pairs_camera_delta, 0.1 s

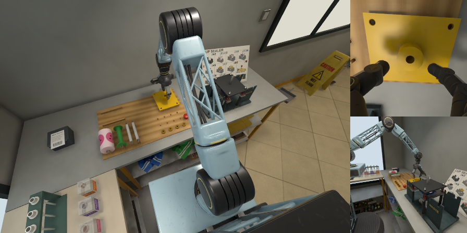R -72 -184 1126, 0 60 80, -39 -73 56, 69, tips 0 -47 176, 30 125 157, 0 46 178, -30 124 157. Base. Head -19 53. Camera 888, 0 -60 -80

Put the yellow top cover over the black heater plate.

position x=-2 y=+3 z=+3 grip=+1 thumb thumb_x=+0 thumb_y=+0 thumb_z=+0 index index_x=+0 index_y=+0 index_z=+0 middle middle_x=+0 middle_y=+0 middle_z=+0 ring ring_x=+0 ring_y=+0 ring_z=+0 | base forward=+0 left=+0 turn_left=+0.0
